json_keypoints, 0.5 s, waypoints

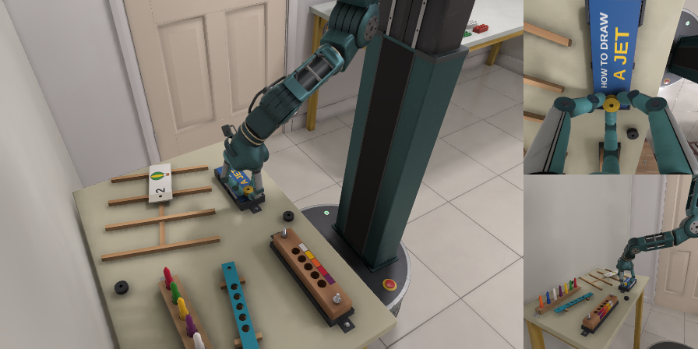R 382 60 39, 0 0 -100, -90 43 0, 19, tips 0 -17 151, 17 10 151, -14 8 152. Base. Camera 654 673 678, -34 -67 -66, -89 46 -1
{"arm": {"points": [382.6, 59.7, 159.0, 399.7, 51.4, 38.9, 364.7, 68.2, 39.1], "thumb": [0.0, -17.2, 151.2], "index": [16.8, 9.7, 151.1], "middle": [-14.3, 8.3, 151.5]}, "base": [0.0, 0.0, 0.000]}

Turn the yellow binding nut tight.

{"arm": {"points": [383.1, 59.5, 159.0, 383.6, 48.0, 38.9, 381.8, 71.7, 39.0], "thumb": [0.0, 1.1, 140.8], "index": [-6.9, -4.1, 136.3], "middle": [10.6, -6.1, 134.4]}, "base": [0.2, 0.0, 0.000]}
